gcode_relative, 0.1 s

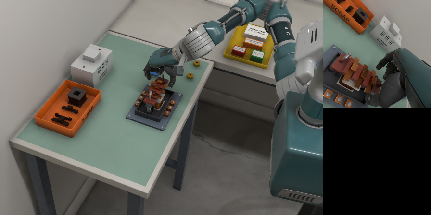R 461 -250 94, 0 -14 -99, 98 -18 3, 39, tips 15 10 124, 15 83 125, 7 44 74, -10 40 64, -21 39 59. Base. Camera 294 740 977, 11 -70 -71, -97 -22 7

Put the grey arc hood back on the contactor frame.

G91 G1 X2.9 Y-0.9 Z9.0 A0.3 B-0.4 C0.0 S38.5
